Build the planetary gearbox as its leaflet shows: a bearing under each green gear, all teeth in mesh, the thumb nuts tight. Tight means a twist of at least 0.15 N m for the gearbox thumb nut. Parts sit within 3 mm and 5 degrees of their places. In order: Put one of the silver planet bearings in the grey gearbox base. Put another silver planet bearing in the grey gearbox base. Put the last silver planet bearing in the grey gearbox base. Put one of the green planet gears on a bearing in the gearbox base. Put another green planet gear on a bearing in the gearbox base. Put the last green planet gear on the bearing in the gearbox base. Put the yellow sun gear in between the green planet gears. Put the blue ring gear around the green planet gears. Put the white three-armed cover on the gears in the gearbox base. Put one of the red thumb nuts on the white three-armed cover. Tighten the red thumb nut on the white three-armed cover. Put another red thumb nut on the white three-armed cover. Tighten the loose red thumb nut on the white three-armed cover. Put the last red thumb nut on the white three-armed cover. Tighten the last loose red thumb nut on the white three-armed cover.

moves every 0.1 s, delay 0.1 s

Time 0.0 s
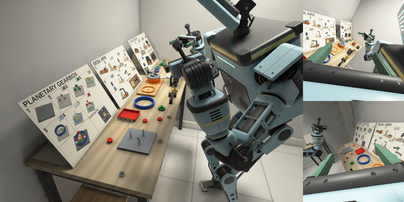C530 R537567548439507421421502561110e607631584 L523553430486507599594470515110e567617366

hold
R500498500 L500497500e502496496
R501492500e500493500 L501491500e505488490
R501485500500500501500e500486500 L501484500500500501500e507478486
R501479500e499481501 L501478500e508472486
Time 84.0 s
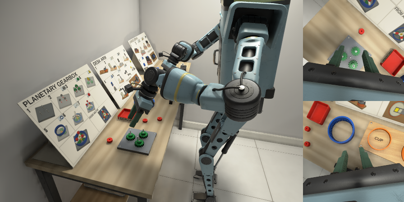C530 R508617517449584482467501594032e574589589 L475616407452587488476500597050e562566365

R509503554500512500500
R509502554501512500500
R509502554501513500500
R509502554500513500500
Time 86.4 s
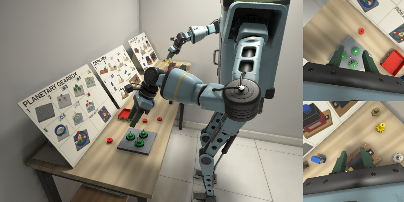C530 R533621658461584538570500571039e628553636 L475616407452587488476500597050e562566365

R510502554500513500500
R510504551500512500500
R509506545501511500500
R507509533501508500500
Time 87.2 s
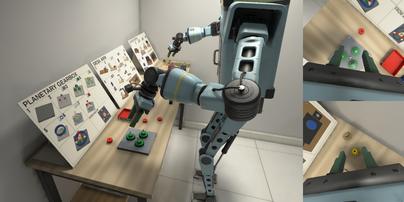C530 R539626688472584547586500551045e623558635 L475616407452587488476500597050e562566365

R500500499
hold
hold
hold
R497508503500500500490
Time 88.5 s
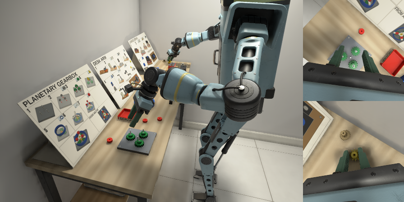C530 R538637691473584546586500551025e617565632 L475616407452587488476500597050e562566365

R500500500500500500475
hold
hold
hold
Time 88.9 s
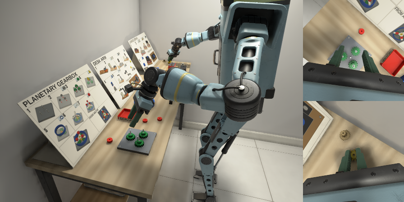C530 R538637691473584546586500551015e617565632 L475616407452587488476500597050e562566365

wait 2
R500492500
R500483500
R501470500
R501462500
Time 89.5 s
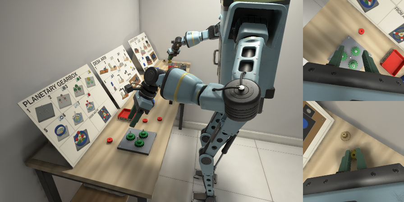C530 R538634691473584547586500551015e618563633 L475616407452587488476500597050e562566365

R500457500
R500460500
R500469500
R499480500500500500500
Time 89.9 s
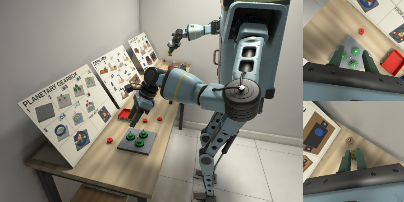C530 R538616691472584547586500551015e622555636 L475615407452587488476500597050e562566365

R499490500
hold
hold
hold
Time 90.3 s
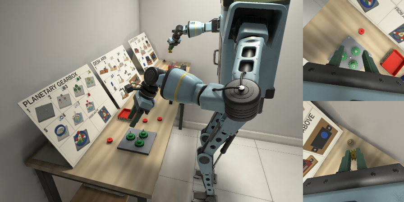C530 R538611690472584547586500551015e623552637 L475616407452587488476500597050e562566365

B500501500
B500504500
B500508500
B500513500
B500517500
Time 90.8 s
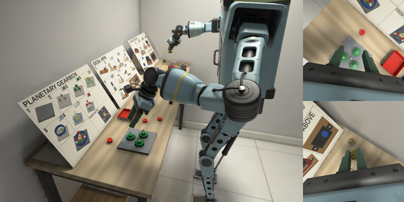C530 R537611689472584547586500551015e623552635 L475615405452587488476500597050e561566363

B500520500
B500523500
B500527500
B499530500
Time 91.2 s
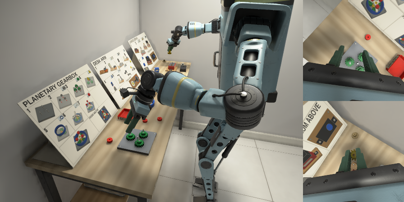C530 R535611680472584547586500551015e621552627 L472615396452587488476500597050e559566355

B499533500
B500534500
B500536500
B500538500
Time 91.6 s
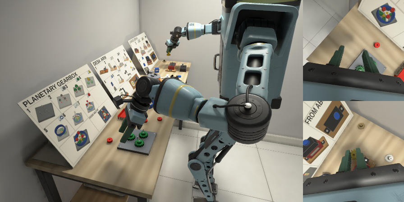C530 R531611666472584547586500551015e617552614 L469615382452587488476500597050e556566342

B500539500
B500538500
B499538500
B499538500
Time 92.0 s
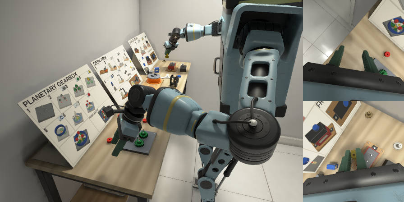C530 R527611649472584547586500551015e613552598 L464616366452587488476500597050e551566326

B500537500
B500535500
B500533500
B500531500
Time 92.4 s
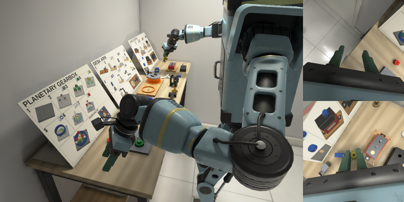C530 R523611634472584547586500551015e609552583 L460616351452587488476500597050e548566311

B500528500
B500525500
B500522500
B500518500
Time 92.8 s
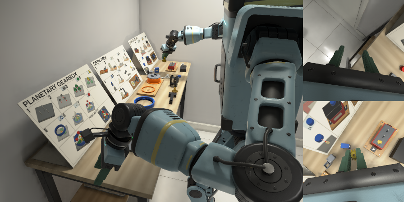C530 R520611623472584547586500551015e606552571 L457616339452587488476500597050e544566299

B500514500
B500510500
B499506500
hold
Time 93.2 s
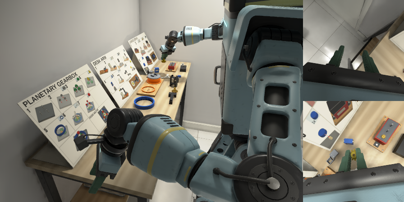C530 R518611618472584547586500551015e604552564 L456616334452587488476500597050e543566292

hold
hold
hold
hold
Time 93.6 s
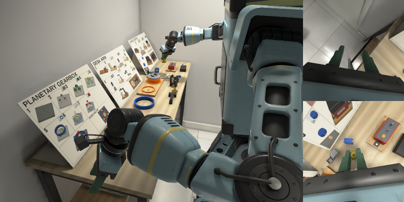C530 R519611618472584547586500551015e604552564 L456615334452587488476500597050e543566292

hold
hold
hold
R498494493500497500500
R496489484500494500500
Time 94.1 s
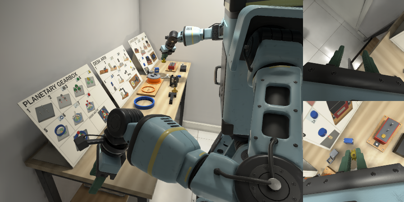C530 R519611618472584547586500551015e604552564 L456615334452587488476500597050e543566292

R494488470500492500500
R492492458500491500500
R490497450500489500500
R489500446499488500500
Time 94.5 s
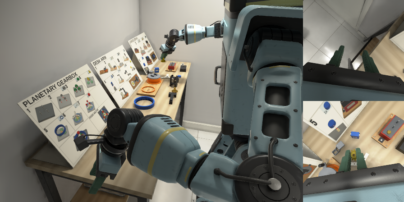C530 R516607606467584544580500560015e608548565 L456615334452587488476500597050e543566292

R489501446499488500500
R488500446499488500500
R488501445499488500500
R488500445500488500500
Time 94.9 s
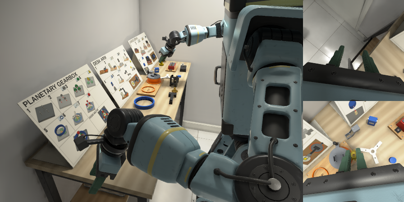C530 R512607582460584537568500573015e609548565 L456616334452587488476500597050e543566292

R488500446500488500500
R488500446500488500500
R489500445500488500500
R489500445500488500500
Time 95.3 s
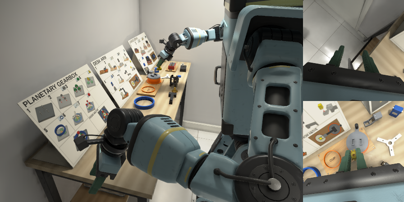C530 R507607559455584530554500584015e606555563 L456616334452587488476500597050e543566292

R489501446499488500500e481519493
R489500446499488500500e479519491
R489500445500488500500e477521489
R489499445500488501500
